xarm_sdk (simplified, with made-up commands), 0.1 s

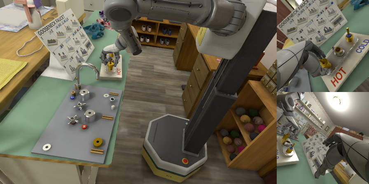R 698 -209 1032, 27 55 -79, 35 71 62, 104, tips 9 -10 133, 25 112 135, 6 113 135, -11 113 131. L 582 113 924, -1 -2 -100, -100 0 1, 40, tips 14 -22 134, 26 -79 136, 7 -79 135, -11 -44 71. Base. Camera 266 935 1479, 11 -75 -66, -96 -25 12
right.set_servo_cartesian([698.3, -208.7, 1031.8, 142.0, -0.1, 153.6])
right.set_gripper_position(850)
right.move_thumb(8.8, -10.0, 133.1)
right.move_index(24.9, 112.3, 134.9)
right.move_middle(6.5, 112.7, 135.3)
right.move_ring(-11.4, 113.2, 131.3)
left.set_servo_cartesian([581.9, 112.7, 923.8, 179.5, -0.9, -90.0])
left.set_gripper_position(330)
left.move_thumb(13.9, -22.3, 134.2)
left.move_index(25.8, -78.7, 135.6)
left.move_middle(6.7, -78.7, 134.9)
left.move_ring(-10.8, -43.6, 71.2)
base.move(0.0, 0.0, 0.0)

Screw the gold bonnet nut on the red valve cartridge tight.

right.set_servo_cartesian([698.4, -210.0, 1031.0, 142.0, -0.1, 153.6])
right.move_thumb(8.8, -9.9, 133.1)
right.move_index(24.9, 112.2, 134.9)
right.move_middle(6.5, 112.7, 135.4)
right.move_ring(-11.4, 113.0, 131.4)
left.set_servo_cartesian([581.9, 111.8, 922.8, 179.9, 0.1, -63.2])
left.set_gripper_position(328)
left.move_thumb(13.8, -22.2, 134.3)
left.move_ring(-10.8, -43.6, 71.4)
base.move(-0.1, 0.0, 0.0)
